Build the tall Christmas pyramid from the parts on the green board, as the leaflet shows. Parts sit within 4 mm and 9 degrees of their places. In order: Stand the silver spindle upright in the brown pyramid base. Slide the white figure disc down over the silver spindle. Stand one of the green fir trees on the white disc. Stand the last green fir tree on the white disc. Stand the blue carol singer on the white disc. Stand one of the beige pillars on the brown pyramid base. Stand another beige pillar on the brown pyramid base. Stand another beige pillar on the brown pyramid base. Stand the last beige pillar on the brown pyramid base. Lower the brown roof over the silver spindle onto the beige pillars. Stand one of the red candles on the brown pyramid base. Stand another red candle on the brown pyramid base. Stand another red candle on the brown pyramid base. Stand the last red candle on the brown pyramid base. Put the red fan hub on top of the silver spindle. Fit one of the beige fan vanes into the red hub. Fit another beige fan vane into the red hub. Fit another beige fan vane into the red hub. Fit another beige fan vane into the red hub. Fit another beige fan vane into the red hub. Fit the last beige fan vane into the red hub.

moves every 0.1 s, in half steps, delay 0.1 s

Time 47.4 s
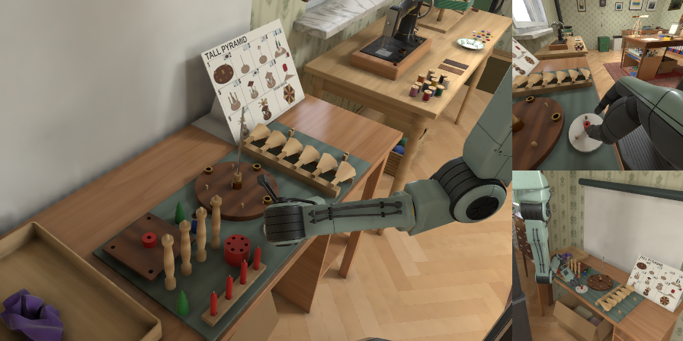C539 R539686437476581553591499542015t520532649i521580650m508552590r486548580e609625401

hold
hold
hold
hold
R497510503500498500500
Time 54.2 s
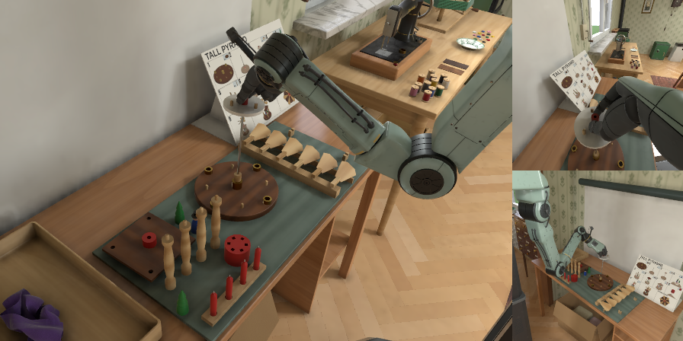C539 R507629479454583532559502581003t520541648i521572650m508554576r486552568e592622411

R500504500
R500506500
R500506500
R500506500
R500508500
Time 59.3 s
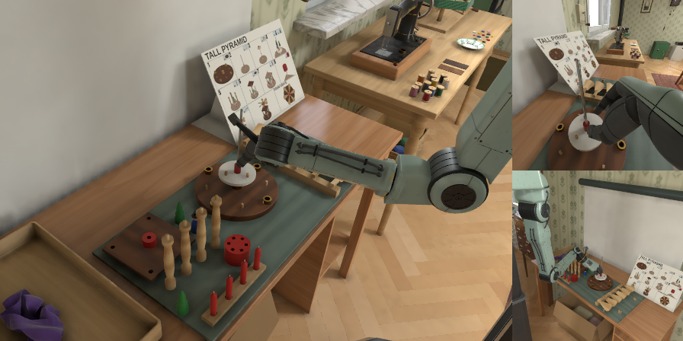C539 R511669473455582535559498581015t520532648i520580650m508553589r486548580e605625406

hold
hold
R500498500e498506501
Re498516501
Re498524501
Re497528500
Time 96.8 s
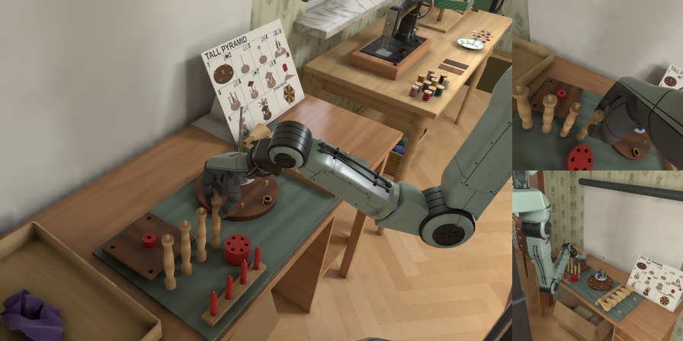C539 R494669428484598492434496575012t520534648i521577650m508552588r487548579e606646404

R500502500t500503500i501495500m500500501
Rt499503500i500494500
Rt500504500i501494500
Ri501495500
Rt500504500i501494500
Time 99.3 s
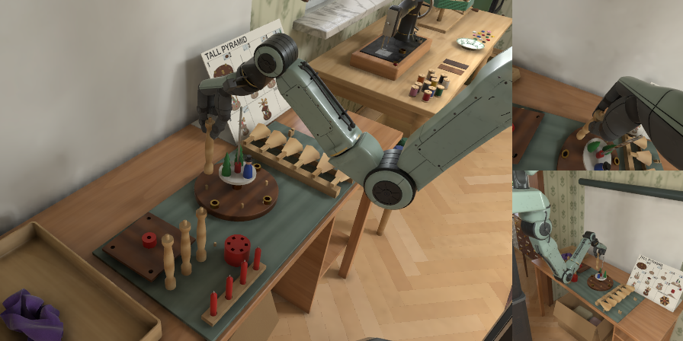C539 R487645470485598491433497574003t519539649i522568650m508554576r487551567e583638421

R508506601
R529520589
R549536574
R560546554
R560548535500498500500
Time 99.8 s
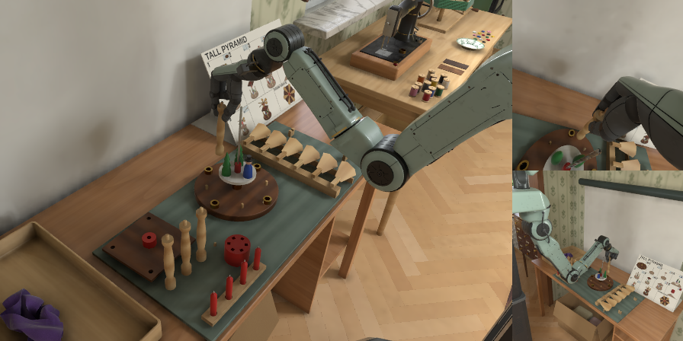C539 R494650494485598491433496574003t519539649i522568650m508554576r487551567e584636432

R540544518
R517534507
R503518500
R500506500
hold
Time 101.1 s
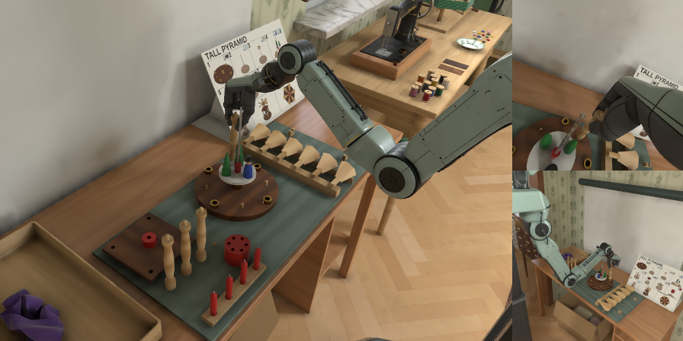C539 R501659498485598491432496573003t519539649i522568650m508554576r487551567e591639430

R499508498500500497500
R499508498
R499506498499500498500
R500504500
R501504502
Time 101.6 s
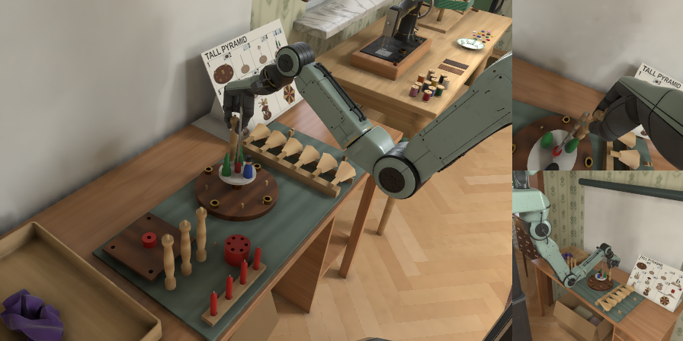C539 R501661498486599490432498573003t519539649i522568650m508554576r487551567e591639430

R501504502
R500504500t503512497i501490497r499501500
R498504501
R500506500
R500506500
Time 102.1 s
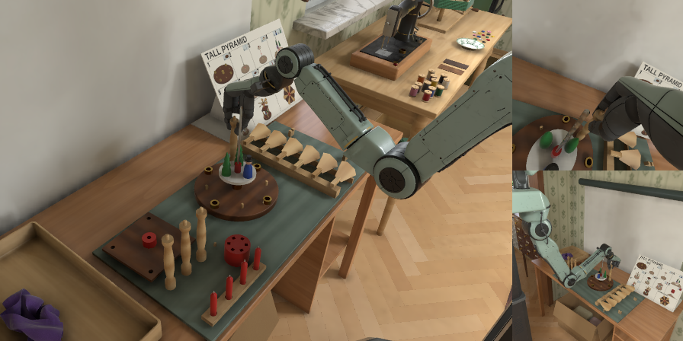C539 R501662498486599490432498573002t520540649i521569651m508554576r486552567e591639430

R500508500
R500510500
R502510499
R500508500
R500506500
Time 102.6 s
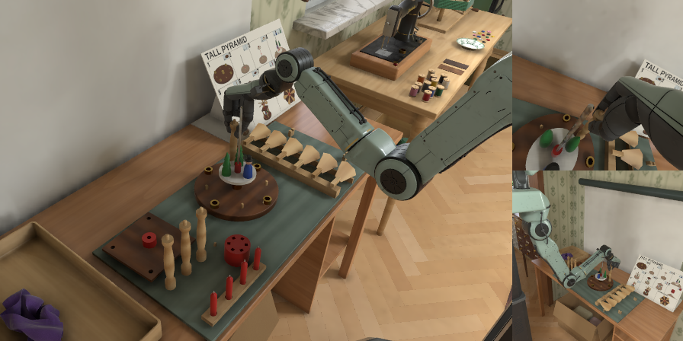C539 R501665498486599490432498573002t520540649i521569651m508554576r486552567e592640430

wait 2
R500500500t501506498i501494498
Rt500501500i500499500
Rt500499500i500501500
hold
Rt500499500i500501500
Ri500501500
Rt500495500i499506500m500500501r500500501
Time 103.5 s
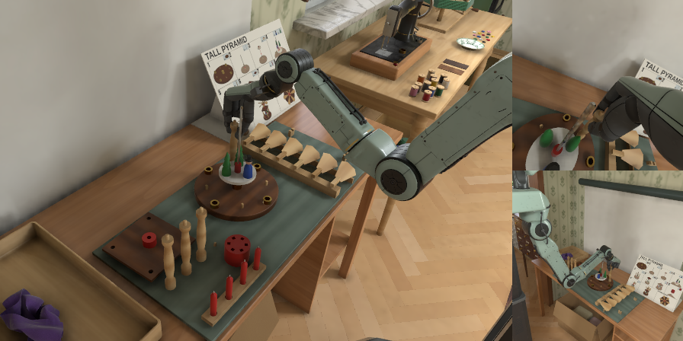C539 R501665498486599490432498573006t520538649i521571651m508554576r486552567e592640430

Rt500491500i498511499m500500502r500498505
Rt500491500i499511499m500499508r501497508
Rt500495500m500499505r501497508
Rt500499500m500499509r500499506
R500488500t500501500r500500504
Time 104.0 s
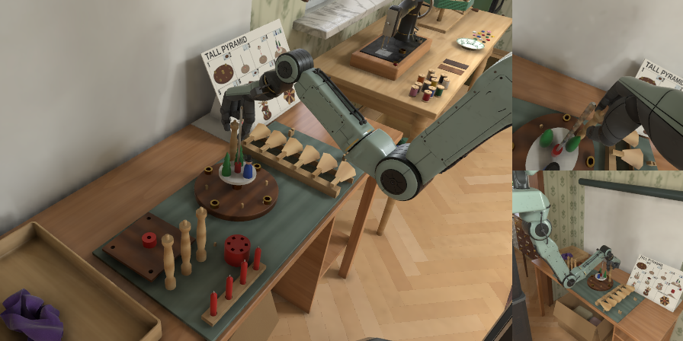C539 R501665498486599490432498573020t520529649i520582650m508553582r487548576e592640429

R503470503m500500506r500500503
R505452503
R507438502
R502422496m500500501
R494412487
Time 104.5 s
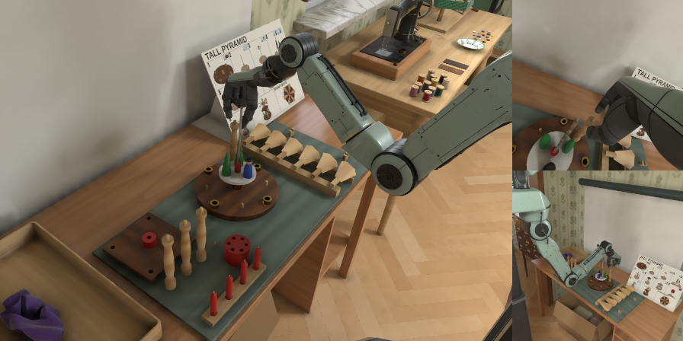C539 R502654498486599490432498573019t520530649i520583650m508552589r487548579e590638432

R486406475
R480402465
R477412449
R474432427500500497500
R472464410502500496500
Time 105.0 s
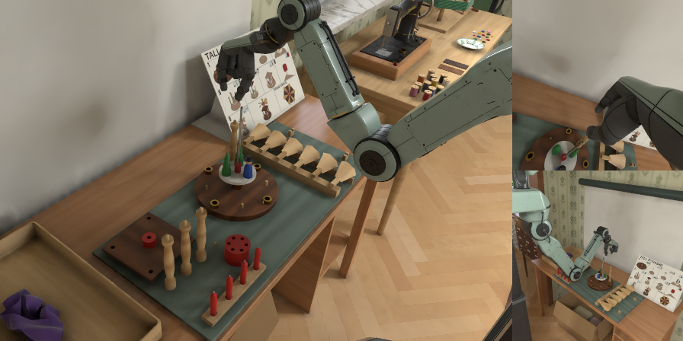C539 R498629488486599490432497574019t520530649i520583650m508552589r487548579e580633436

R473498402503500497500
R475524398503500497500
R476534396503500497500
R476538399502500496500
R477538401502500496500
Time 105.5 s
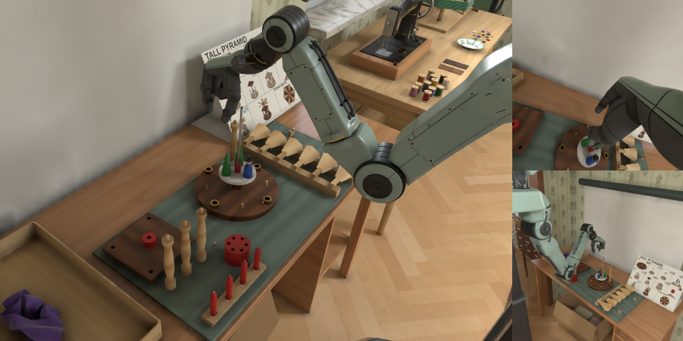C539 R491632461489599494433497574019t520530649i520583650m508552589r487548579e577636423

R480540401503500497500
R484542400503502497500
R490544400505502496500
R493546400506502495500
R497548405508502493500
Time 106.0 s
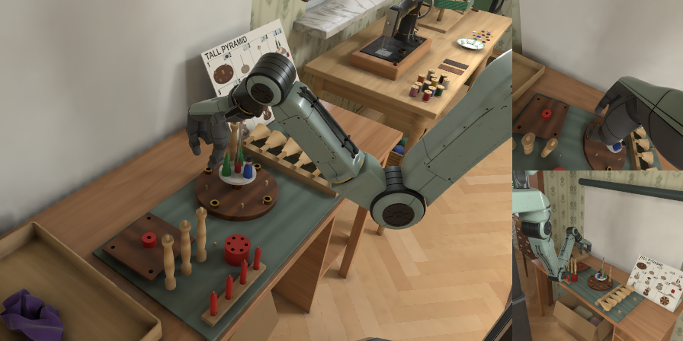C539 R487643434492600498434496575019t520530649i520583650m508552589r487548579e582640408

R499546411508500493500
R502544432506500495500
R500540466
R499528490499500498500
R501514502
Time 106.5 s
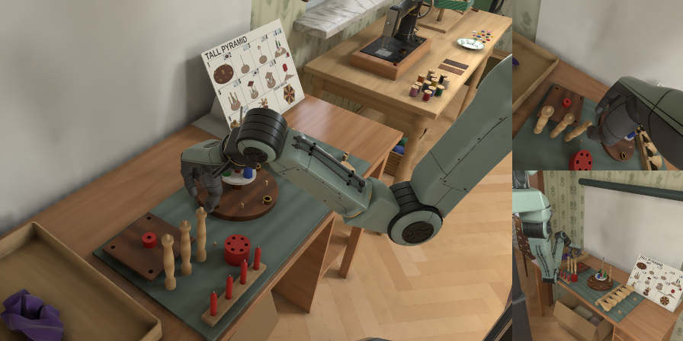C539 R486655417497600504434495575019t520530649i520583650m508552589r487548579e586642400

hold
hold
hold
hold
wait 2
R502514499
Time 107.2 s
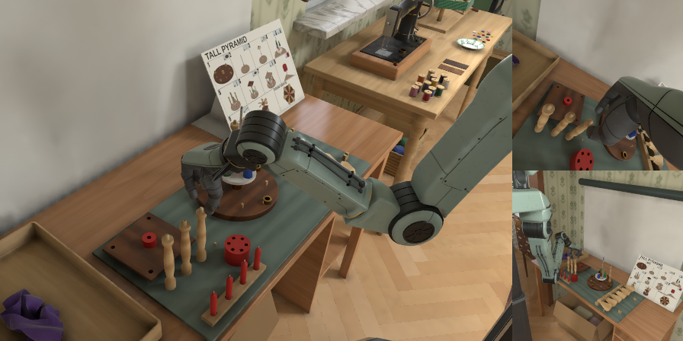C539 R487656417497600503434495575019t520530649i520583650m508552589r487548579e587642400

R502532499
R500544500
R498548501t500502500
R500542503
R500532503501500502500t500505499i500496499m500500499r500500499
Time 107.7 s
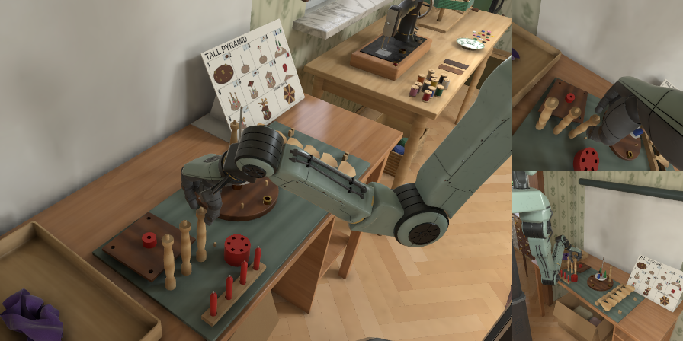C539 R486664417497600503434496575019t520530649i520583650m508552589r487548579e590643400

R498518501t499501500i499500500m500500501r500500501
R500508500t500504500i500497501
R500502500t500503500i500498501r500500501
R500502500t500504500i501496500m500501500
Rt500504500i501494500
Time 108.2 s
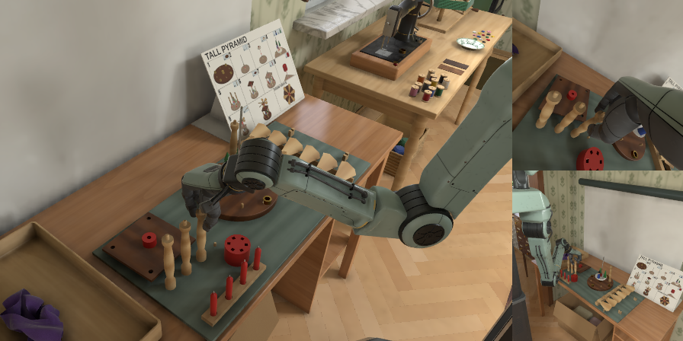C539 R486669417496600504434495575013t520535649i520581650m508552590r487548580e592643401

Ri500494500
Rt500504500i500495500
Rt499504500i500494500
Rt500504500i501494500
Rt500504500i501494500
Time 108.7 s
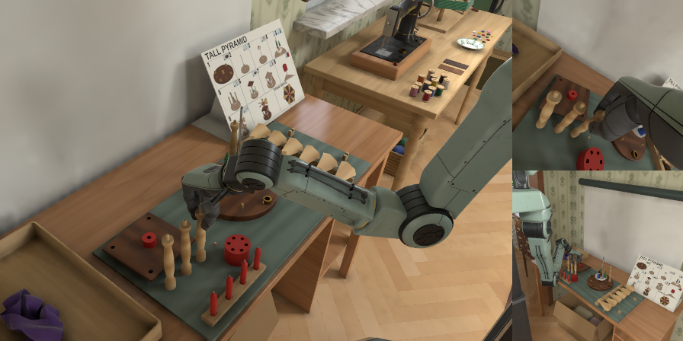C539 R486669417496600504434495575004t520540649i521573650m508553590r487548580e592643401

Rt501503499i501496499r500500499
Rt501508497i501493497m500500497r500500497
R500502500t501512496i502489496m500499496r500500496
hold
R502498499m500500496r500500496
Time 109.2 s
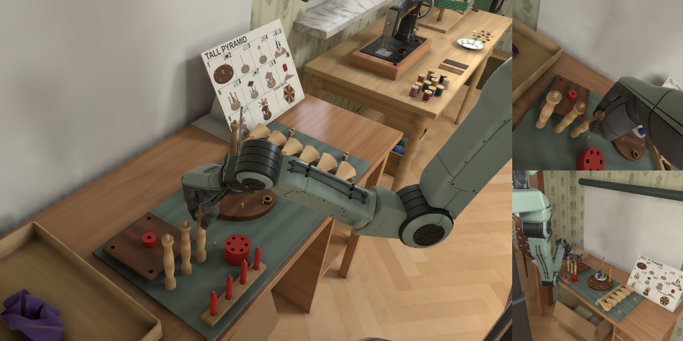C539 R486669417496600504434495575001t520541648i522570650m508553587r487548578e592643401

R502484499i501489496m500500496
R500468503m500500496r500500497
R498454513500498500500m500500496r500501497
R500452527
R499464557500498500500m500500496r500501497
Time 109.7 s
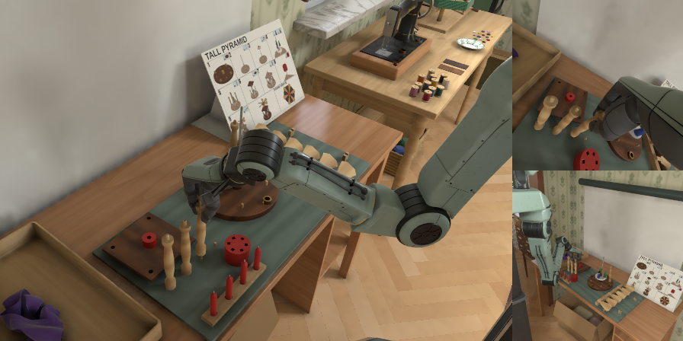C539 R486663418496600504434495575001t520541648i521570650m508552581r487549573e590643401

R500480585499498498500
R500488598499498498500t502512497m500501497r500501497
R500488601500498500500
R500490598501498502500
R500490598m500501499r500502499
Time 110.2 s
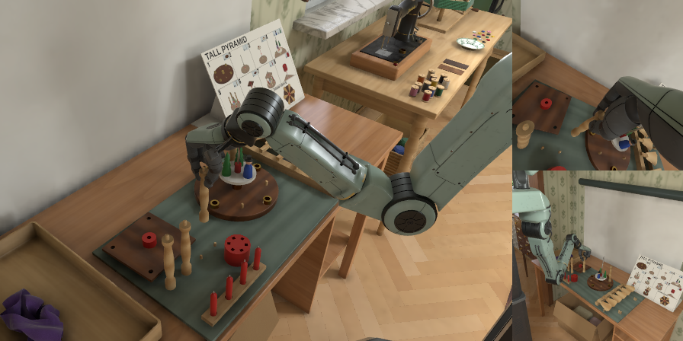C539 R486657440497600503432496573001t520542649i521570650m508553577r487550568e587642408

R499492599
R496494599
R495498592
R494502579
R498514547
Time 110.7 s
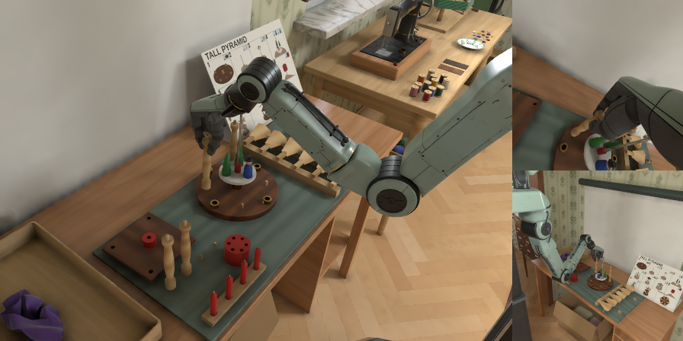C539 R485656467497600503432496573002t520542649i521570650m508554576r487552567e582639418

R500522518
R501516502
hold
hold
hold
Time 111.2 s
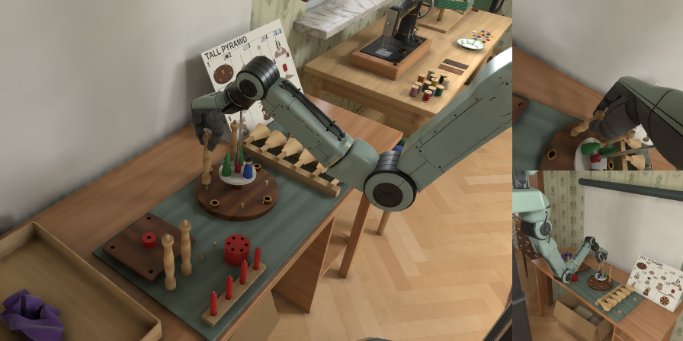C539 R485659473496600503432495573002t520542649i521570650m508554576r487552567e582639420

hold
R500500500
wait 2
R500502500
R500504500499498498500
R500506500
R498506501499500498500
R500508500
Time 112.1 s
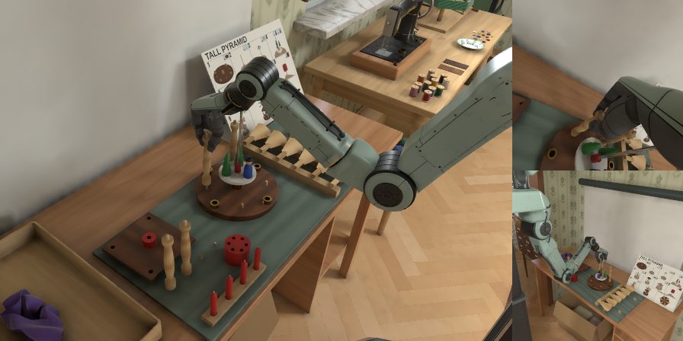C539 R485660473497600503431496572002t520542649i521570650m508554576r487552567e582638420

R501506502
R501504502
R498502501
R498504501
R500504500
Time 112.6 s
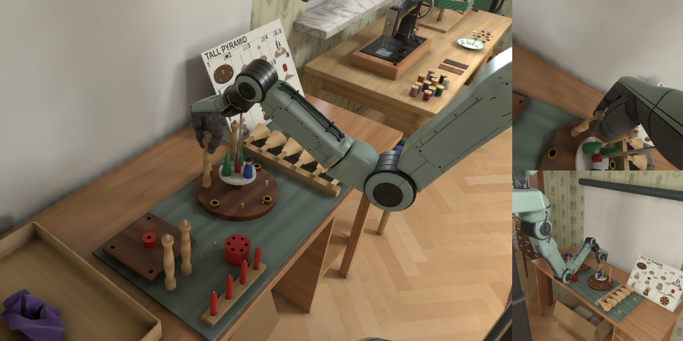C539 R485661473498600503431496573002t520542649i521570650m508554576r487552567e583639420

R500506500
R500508500
R502508499
R502508499
R500508500
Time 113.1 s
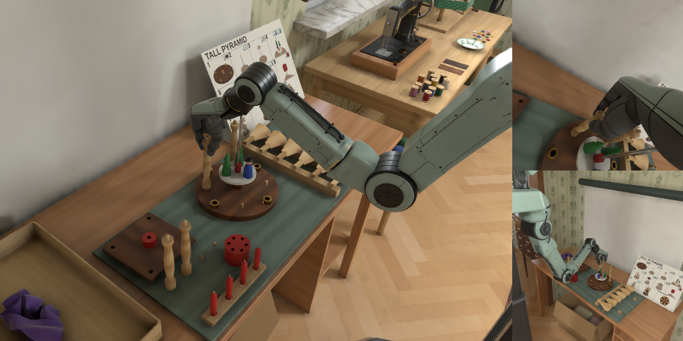C539 R485663473498600503431497573002t520542649i521570650m508554576r487552567e583639420

R500510500
R500508500
hold
hold
Rt501509498i501492498
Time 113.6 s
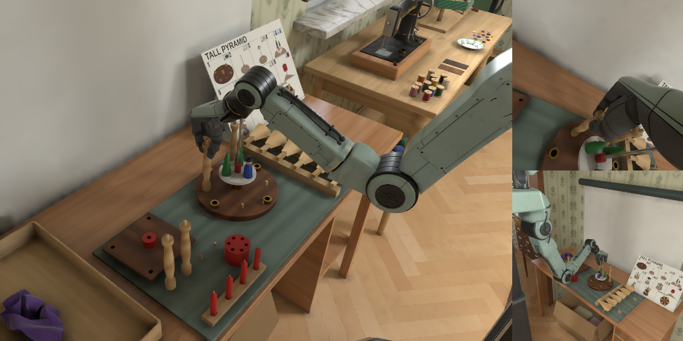C539 R485665473497600503431496573002t520541649i521571650m508554576r487552567e584639420

R500502500t500503499i500497499
Rt500499500i500501500
hold
Rt500499500i500501500
Rt500499500
Rt500497500i499503500
Rt500493500i499507500m500498503r500498503
Rt500491500i499510500m500499504r500497507
Ri499507500m500499509r500497508
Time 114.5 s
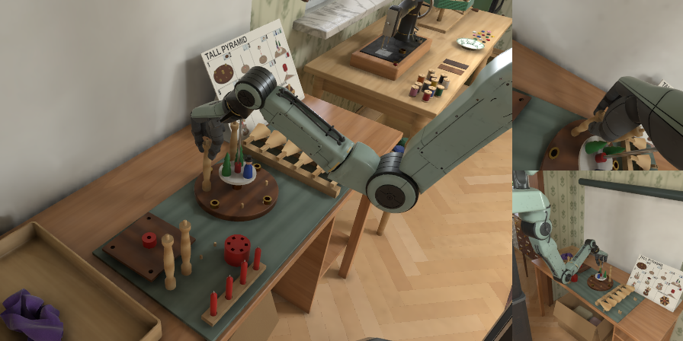C539 R485665473498600503431496573008t519537649i521575650m508554576r487552568e584639419

Rm500501506r500498508
Rm500500504
R500496500m499500503r500500503
R500482500r500500502
R502464499m500500503
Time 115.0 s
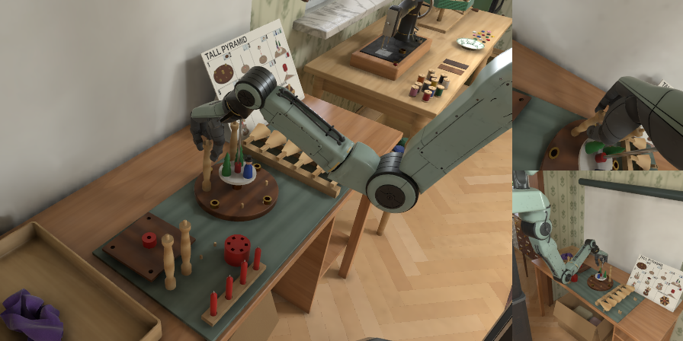C539 R485665473498600503431496573018t519530649i520582650m508553585r487548578e584639420

R502444499m500500503
R501438492
R500452466496502501500m500500502
R499474435494502505500
R496490410
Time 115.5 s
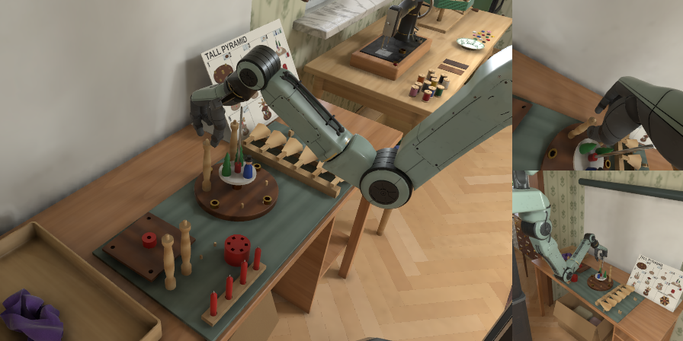C539 R485652470497600501432497573018t519530649i520583650m508552589r487548580e580637420

R496500400497500503500
R493502397495500504500
R493506397494502502500
R494504399497502503500
R496504398495500504500
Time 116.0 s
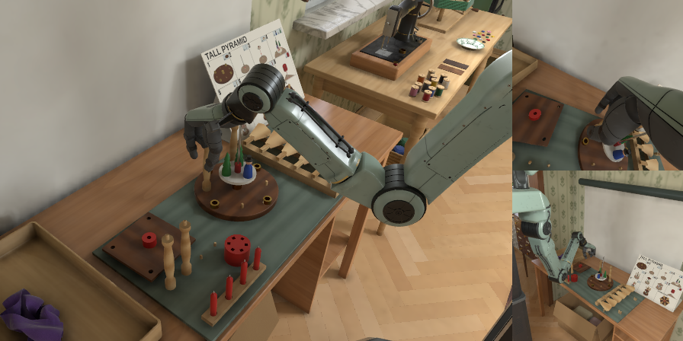C539 R484651443492600498433496574018t519530649i520583650m508552589r487548580e584640410

R496504398494500505500
R496502400492502507500
R497504408491502508500
R497508420491502508500
R496518450
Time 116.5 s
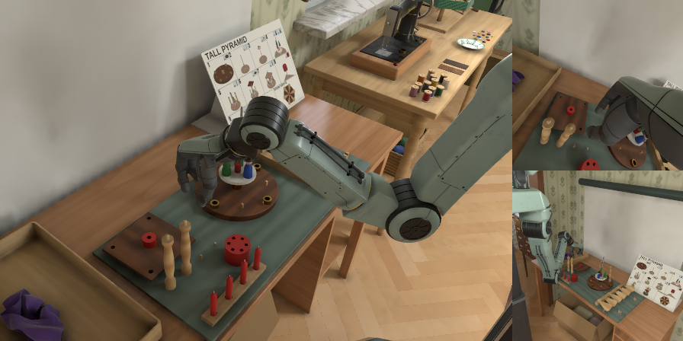C539 R482652416487599494434496575018t519530649i520583650m508552589r487548580e587642402

R496524480
R497516497
R500506500
hold
hold
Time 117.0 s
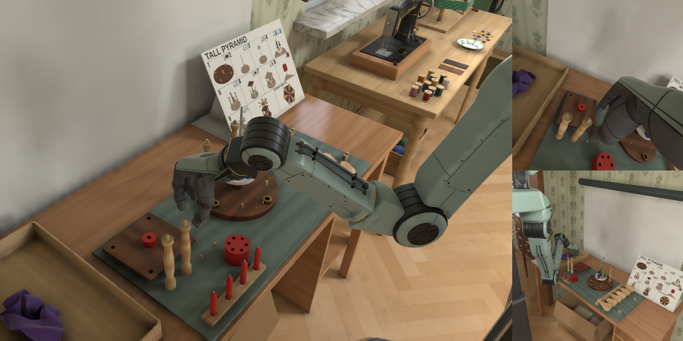C539 R481656409485598492435496576018t519530649i520583650m508552589r487548580e589642400

hold
hold
hold
R497514497
R496530495500500503500
R493542495
